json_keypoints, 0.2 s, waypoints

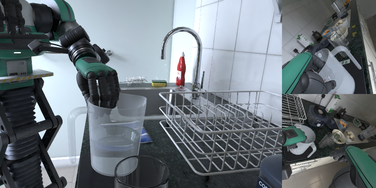R 485 -236 483, -1 1 -100, 100 0 -1, 96, tips 15 -12 123, 21 106 124, 4 106 125, -13 107 122, -28 104 102. L 605 -118 309, 29 -11 -95, -90 31 -31, 0, tips 16 -37 124, 21 -54 126, 5 -47 124, -13 -47 122, -27 -51 109. Camera 928 -426 468, -54 80 -25, 83 56 3
{"right": {"points": [485.5, -236.6, 602.8, 426.6, -235.9, 483.3, 542.6, -235.7, 482.4], "thumb": [15.0, -12.0, 123.1], "index": [21.1, 105.6, 124.2], "middle": [3.9, 106.3, 125.3], "ring": [-12.5, 106.7, 121.6], "little": [-28.1, 104.4, 102.2]}, "left": {"points": [570.0, -104.0, 423.2, 595.9, -114.6, 306.1, 613.8, -120.9, 312.3], "thumb": [16.3, -36.9, 123.7], "index": [20.8, -54.0, 125.6], "middle": [4.8, -47.2, 123.9], "ring": [-12.7, -47.4, 122.1], "little": [-27.4, -50.9, 109.4]}}

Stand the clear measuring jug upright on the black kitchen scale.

{"right": {"points": [484.7, -236.6, 603.2, 425.8, -235.9, 483.6, 541.8, -235.8, 482.8]}, "left": {"points": [569.7, -106.1, 423.3, 597.7, -116.2, 306.6, 615.6, -122.5, 313.2], "thumb": [8.4, -67.0, 108.9], "index": [20.0, -38.1, 118.6], "middle": [4.9, -43.9, 122.0], "ring": [-12.7, -47.3, 122.1], "little": [-28.7, -47.9, 108.4]}}
